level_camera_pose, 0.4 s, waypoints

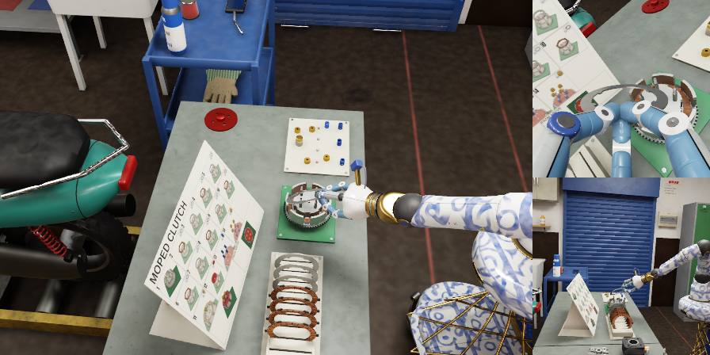R 129 1023 806, -68 49 55, 69 68 25, 0, tips 0 -8 146, 6 2 146, -8 5 147. Base. Camera 1212, -1 76 65, 100 1 0
R532756451432549555569568525000t500500500i500500500m500500500 B500500500

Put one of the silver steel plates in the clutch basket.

R537767463421518559559551563000t500510494i488494491m515491491
